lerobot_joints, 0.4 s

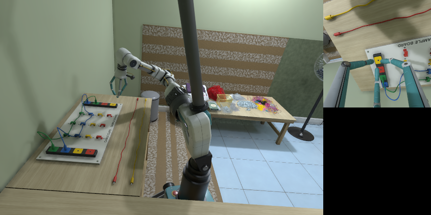R joints 143 102 -95 133 93 -114 -3, 423 -527 117, 15 -16 -98, 84 54 4, 23, tips 0 -18 200, 16 9 199, -15 9 199. Torso joints 142. Base. Camera 466 718 732, -25 -83 -49, -97 24 8
{"j1.pos": 142.6, "j2.pos": 102.1, "j3.pos": -94.5, "j4.pos": 132.8, "j5.pos": 92.7, "j6.pos": -113.8, "j7.pos": -3.1, "grip.pos": 13, "thumb_x.pos": 0.0, "thumb_y.pos": -18.0, "thumb_z.pos": 199.6, "index_x.pos": 16.1, "index_y.pos": 8.9, "index_z.pos": 199.2, "middle_x.pos": -15.4, "middle_y.pos": 8.7, "middle_z.pos": 199.1, "t1.pos": 141.8, "forward.pos": 0.0, "left.pos": 0.0, "turn_left.pos": 0.0}

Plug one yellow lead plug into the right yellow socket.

{"j1.pos": 120.9, "j2.pos": 115.6, "j3.pos": -70.6, "j4.pos": 133.7, "j5.pos": 102.3, "j6.pos": -115.9, "j7.pos": 19.4, "grip.pos": 13, "thumb_x.pos": 0.0, "thumb_y.pos": -18.2, "thumb_z.pos": 199.6, "index_x.pos": 16.2, "index_y.pos": 8.9, "index_z.pos": 199.2, "middle_x.pos": -15.5, "middle_y.pos": 8.7, "middle_z.pos": 199.1, "t1.pos": 141.3, "forward.pos": 0.0, "left.pos": -0.1, "turn_left.pos": 0.0}
